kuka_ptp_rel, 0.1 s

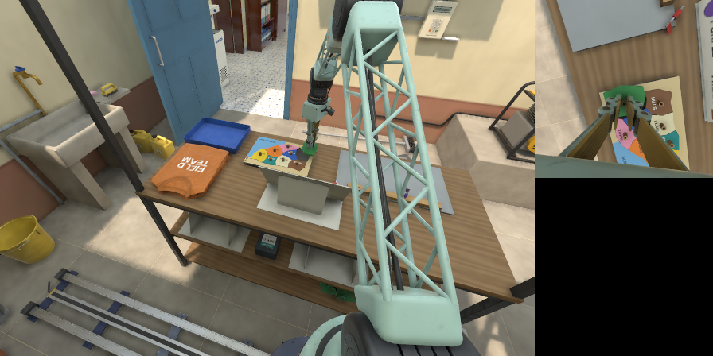R joints 20 58 76 -1 46 -53, 920 -321 98, 0 -1 -100, -55 83 -1, 14. Torso joints 224. Base. Camera 58 186 826, 67 -21 -71, -30 -95 0

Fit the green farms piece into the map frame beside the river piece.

PTP_REL {A1 -0.36, A2 0.29, A3 -0.02, A4 -0.06, A5 -0.25, A6 -0.67}
GRIP(0.0)
